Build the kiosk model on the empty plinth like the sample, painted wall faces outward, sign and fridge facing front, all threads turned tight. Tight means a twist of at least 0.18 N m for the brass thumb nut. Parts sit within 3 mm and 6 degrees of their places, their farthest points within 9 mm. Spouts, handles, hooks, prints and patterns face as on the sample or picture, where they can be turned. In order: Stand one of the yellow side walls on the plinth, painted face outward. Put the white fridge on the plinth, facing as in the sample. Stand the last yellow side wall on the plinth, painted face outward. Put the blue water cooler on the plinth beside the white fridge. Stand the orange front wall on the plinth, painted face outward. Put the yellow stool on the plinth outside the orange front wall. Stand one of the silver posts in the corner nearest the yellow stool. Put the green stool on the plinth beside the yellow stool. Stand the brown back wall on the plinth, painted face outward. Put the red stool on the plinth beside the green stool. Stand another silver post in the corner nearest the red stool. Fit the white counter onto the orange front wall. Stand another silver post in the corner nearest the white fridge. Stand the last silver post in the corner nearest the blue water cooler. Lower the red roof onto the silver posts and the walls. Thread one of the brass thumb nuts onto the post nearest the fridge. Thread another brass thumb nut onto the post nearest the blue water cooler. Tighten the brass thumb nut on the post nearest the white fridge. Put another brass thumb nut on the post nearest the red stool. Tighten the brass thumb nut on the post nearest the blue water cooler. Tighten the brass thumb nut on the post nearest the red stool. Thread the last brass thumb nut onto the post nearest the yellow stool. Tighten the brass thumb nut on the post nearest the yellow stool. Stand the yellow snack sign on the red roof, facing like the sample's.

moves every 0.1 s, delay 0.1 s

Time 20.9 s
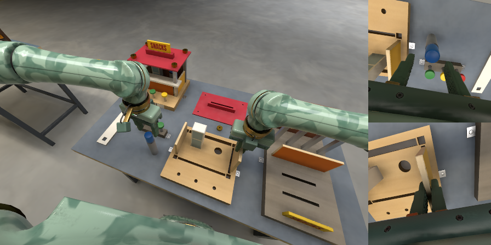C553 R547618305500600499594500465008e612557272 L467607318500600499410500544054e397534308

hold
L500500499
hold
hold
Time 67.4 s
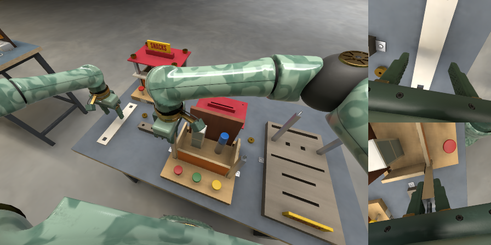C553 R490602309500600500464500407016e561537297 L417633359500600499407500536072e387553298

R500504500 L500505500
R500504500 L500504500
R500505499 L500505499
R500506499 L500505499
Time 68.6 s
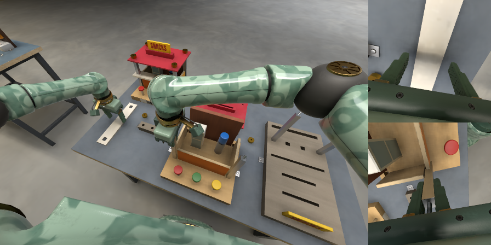C553 R490607309500600500464500407016e560540297 L417640359500600499407500536072e389557299

L500505500
L500505500
L500505500
L500505500
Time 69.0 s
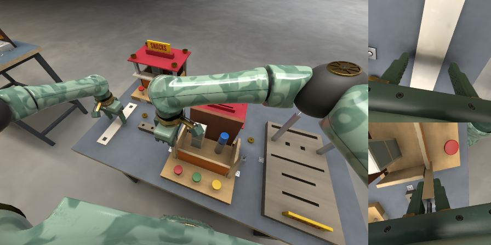C553 R490607309500600500464500407016e560540297 L417643359500600499407500536072e390558299

L500505500
L500505500501501500500
L500505500
L500504500500500500500
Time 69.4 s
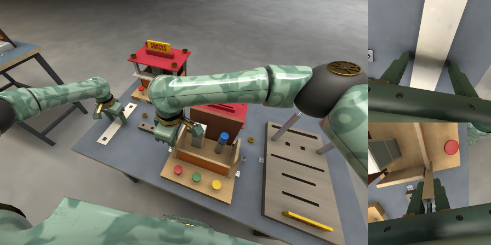C553 R490607309500600500464500407016e560540297 L417645359500600500407500537072e390559299

L500502500
L500501500
L500500500500500500460
L500500500500500500460
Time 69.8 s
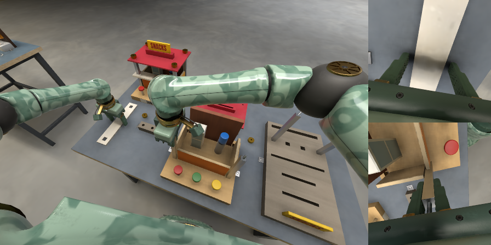C553 R490607309500600500464500407016e560540297 L417646359500600500407500536054e391559299

L500499500500500500460
L500500500500500500490
L500500500500500500490
L500499500500500500490
hold
hold
L500500500
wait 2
R500502500500500500516
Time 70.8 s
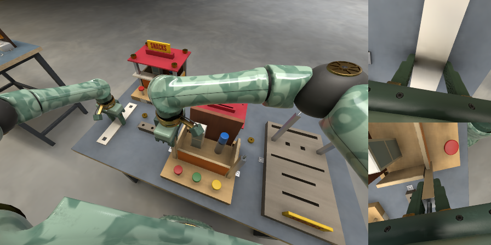C553 R490607309500600500464500407016e560540297 L417646359500600500407500536051e391559299

R500500500 L501497500
R500499500 L503487498500501500500
R500496499 L506475496500503500500
R501487499 L515462490500507500500
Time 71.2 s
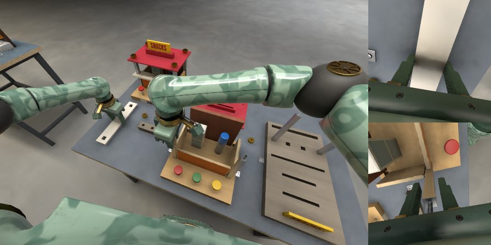C553 R490607309500600499464499407032e560540297 L418640359500600500408500538051e389557298

R501475499 L525454485500511500500
R500466499 L531453480499514500500e492477499
R502461500 L536455477499516500500
R512464502 L539458476499518500500
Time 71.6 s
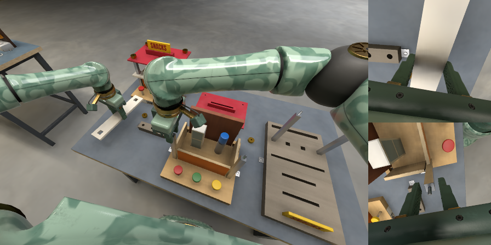C553 R490593309500600500464500407032e562530296 L431620351500600501417499556051e385547297

R524470504 L541461475499519500500
R539477507 L543463474499519499500
R551481509e545494491 L545464474499520499500
R558485510 L546466473499521500500
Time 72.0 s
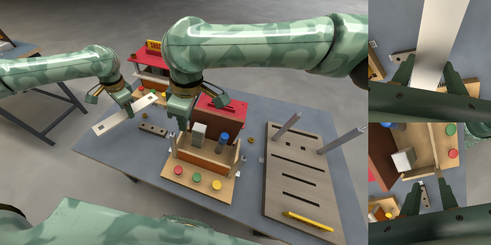C553 R506582312500600500464500407032e577523293 L449604340500600500437500578051e388542301

R559489510500500499509 L547468472499521501500
R559491511 L547470471499521500500
R560493511 L548471470499521499500
R560495510 L549473471500522500500
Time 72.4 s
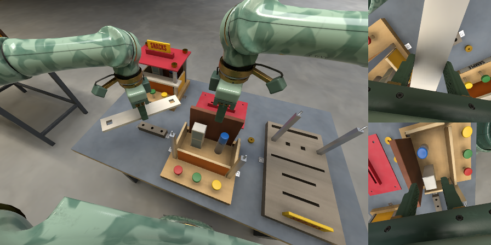C553 R532577317500600500464500407041e598523285 L469590327500600500464500593051e399535309

R559495510 L549475470500522500500
R559496511 L550479469499522500500
R559497511 L550482470499523500500
R560499511 L552485469499524499500
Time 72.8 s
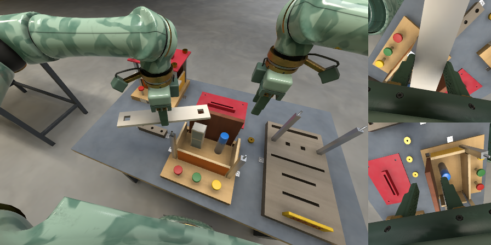C553 R558576322500600500464500407041e613525274 L490581314499600500498500600051e419528317

R560500511 L552490468500523499500
R559502511 L548500470500522499500e552506507
R558506510 L542510474500519499500
R554513510 L530521482500513499500
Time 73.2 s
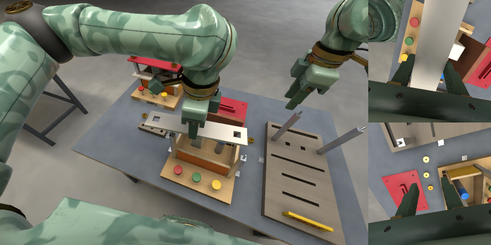C553 R584577327499600500464500407041e621529264 L511581301499600500531500595051e442529320

R547520509 L516528491500507499500
R532527506 L506528496
R516532503 L501522499
R505534501 L499512500500500500500
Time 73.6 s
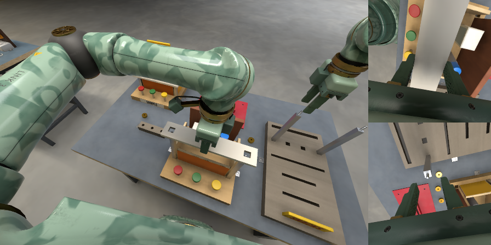C553 R599590329500600500464500407041e624537261 L516593299500600500537500593051e446538320

R501532500
R500528500
R499522500
R499512499
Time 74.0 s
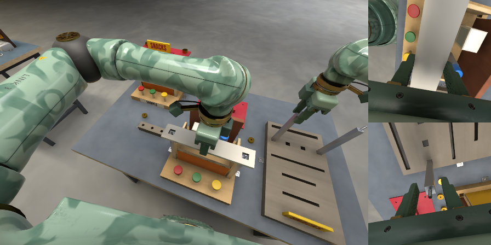C553 R599601329500600500464500407041e624543261 L515593299500600500537500593051e446539320

hold
hold
hold
hold
L500501499
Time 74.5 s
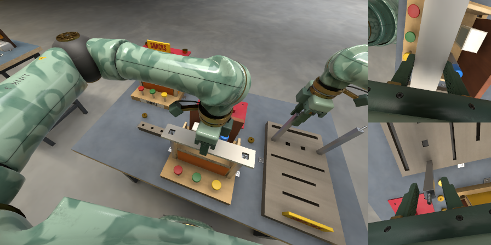C553 R599602329500600500464500407041e624544261 L515593299500600500537500593051e446539320

L500502499
L500503499
L500504500
L500504500
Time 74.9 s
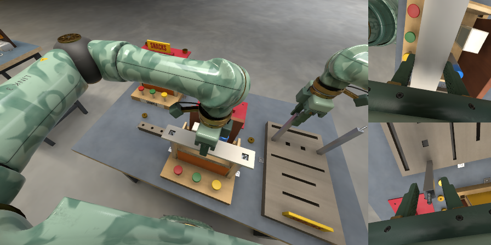C553 R599602329500600500464500407041e624544261 L516595299500600500537500593051e446540320

L499504499
L499504499
L500504500
L500502500
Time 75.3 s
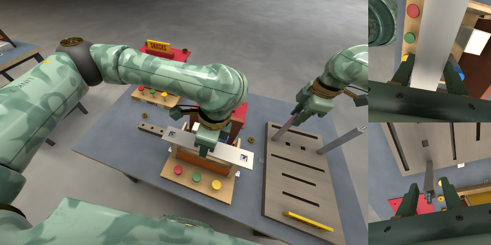C553 R599602329500600500464500407041e624544261 L515597299500600500537500593051e446541320

R500500500
hold
hold
R499505500 L500508499e500511499
R499511500 L500517499
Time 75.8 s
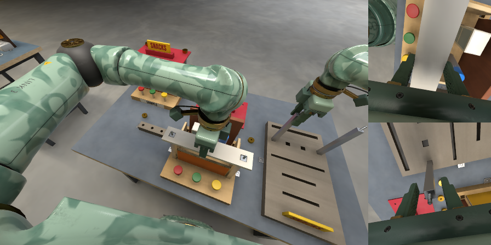C553 R599603330500600500464500407041e624544261 L516598299500600500537500593051e446543320

R499512500 L500521500
R499509499499499500500 L500522500
L500522499
R500500499500500500460 L499522499
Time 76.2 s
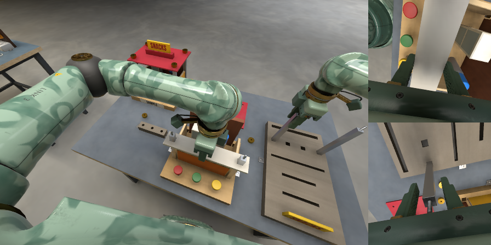C553 R599607329500600499465499406041e623546261 L516607299500600500537500593051e446551319

L499520499
L500517500
L500513500
L500508499
